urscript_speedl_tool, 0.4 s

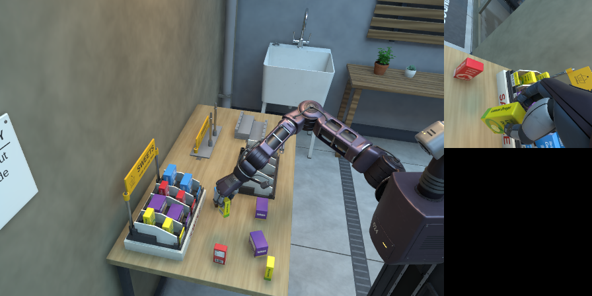R 40 808 806, -14 97 20, -84 -1 -54, 19, tips 13 22 104, 21 53 105, 5 53 105, -8 35 48, -18 34 44. Base. Camera 965, 2 58 81, 100 -4 0

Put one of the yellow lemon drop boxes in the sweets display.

speedl(in_tool([-0.078, -0.135, -0.016, 0.23, 0.01, 0.94]), a=5)
rq_move(242)
set_thumb([0.000, 0.000, 0.000])
set_index([0.000, 0.000, 0.000])
set_middle([0.000, 0.000, 0.000])
set_ring([0.000, 0.000, 0.000])
set_little([0.000, 0.000, 0.000])
set_base([0.000, 0.000, 0.000])
